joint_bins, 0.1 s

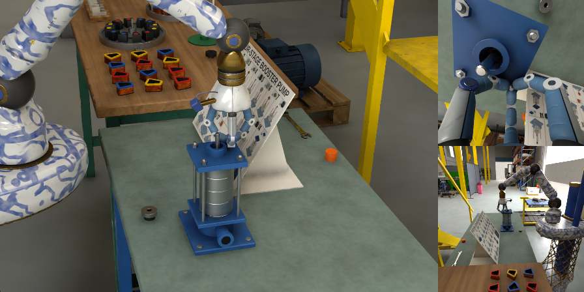R joints 43 30 14 95 -8 56 -90, 467 -263 204, 0 0 -100, 45 89 0, 8, tips 0 -12 132, 11 6 133, -9 6 132. Torso joints 570. Base. Camera -295 -1477 958, 46 76 -47, 86 -51 2

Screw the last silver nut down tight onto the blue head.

128 128 128 128 128 128 128 0 128 124 133 133 131 135 123 131 135 128 128 128 128
